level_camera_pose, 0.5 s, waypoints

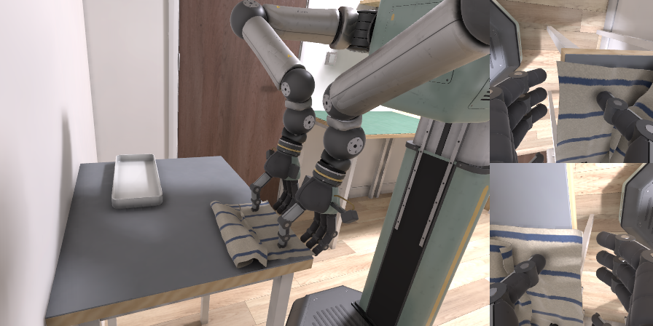R 97 373 668, -20 97 -13, 90 23 36, 57, tips 0 -39 145, 23 36 146, 0 36 146, -23 36 146. L 149 373 529, -23 97 -6, -89 -24 -38, 56, tips 0 38 145, 23 -35 147, 0 -35 147, -23 -35 147. Base. Camera 380, 3 36 93, 100 -9 0
R524593417480597487590523536057t500500500i500500500m500500500r500500500 L537593382477597494411476462056t500500500i500500500m500500500r500500500 B500500500

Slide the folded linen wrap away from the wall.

R526597418453583471580555526042t500504499i500499500m500499500 L539597383446583487425445463053t500497499
